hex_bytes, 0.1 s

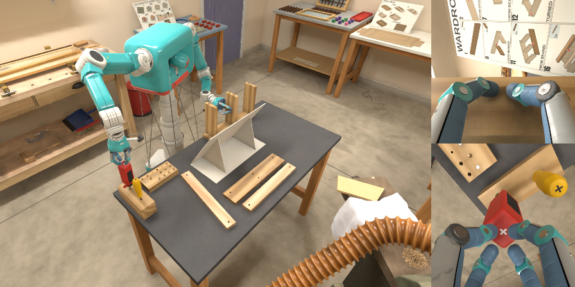R -379 784 810, -2 100 0, -56 -1 -83, 20, tips 0 -17 123, 16 0 123, 0 16 123, -16 0 123. L 98 895 1365, 74 -1 -67, -47 71 -53, 21, tips 0 14 121, 15 0 122, 0 -21 122, -20 0 123. Base. Camera 1033, 0 65 76, 100 -1 0

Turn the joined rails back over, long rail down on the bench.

800800800800800800D7A8008008008008008008008008008008008007D9822804800800800F2D8008008008008008008008008008007F3800800800800
